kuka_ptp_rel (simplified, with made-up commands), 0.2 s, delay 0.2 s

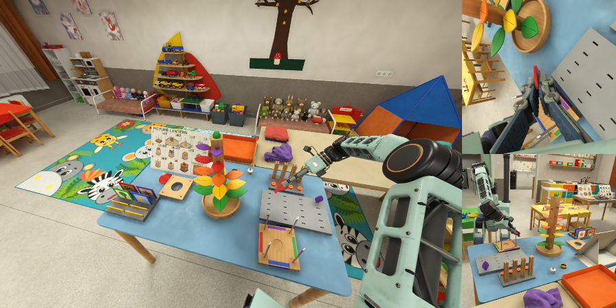R joints 6 57 20 70 21 81 -71, 525 202 225, -45 55 -71, 79 -14 -60, 3. Torso joints 388. Base. Camera -8 180 794, 65 40 -64, 52 -85 0

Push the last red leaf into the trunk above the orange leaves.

PTP_REL {A1 0.04, A2 0.12, A3 1.50, A4 1.91, A5 5.05, A6 -0.07, A7 5.58}
GRIP(0.0)
